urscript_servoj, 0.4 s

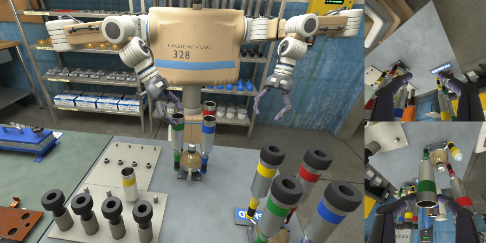R joints 92 37 -81 114 -64 -2 12, 415 -88 1026, 22 53 -82, -91 41 2, 41, tips 0 -26 145, 0 31 147. L joints 109 57 -99 138 -72 -2 42, 343 249 1001, 27 -22 -94, 65 76 0, 54, tips 0 36 146, 0 -35 147. Torso joints 527. Base. Camera 950 -104 1357, -84 5 -54, 4 100 3
servoj([1.5989, 0.6501, -1.4162, 1.9825, -1.1127, -0.0313, 0.2031]) # right
rq_move(171) # right
set_thumb([0.000, -0.026, 0.145]) # right
set_index([0.000, 0.031, 0.147]) # right
servoj([1.9041, 0.9892, -1.7203, 2.4128, -1.2548, -0.0402, 0.7351]) # left
rq_move(146) # left
set_thumb([0.000, 0.036, 0.146]) # left
set_index([0.000, -0.035, 0.147]) # left
set_torso([0.527])
set_base([0.000, 0.000, 0.0000])

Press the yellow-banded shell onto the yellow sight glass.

servoj([1.6898, 0.6853, -1.3681, 1.9287, -1.1833, 0.1008, 0.1801]) # right
rq_move(126) # right
set_thumb([0.000, -0.040, 0.146]) # right
set_index([0.000, 0.040, 0.146]) # right
servoj([1.9031, 0.9879, -1.7207, 2.4109, -1.2544, -0.0407, 0.7341]) # left
rq_move(145) # left
set_thumb([0.000, 0.036, 0.145]) # left
set_index([0.000, -0.036, 0.147]) # left
set_base([0.000, 0.000, 0.0001])
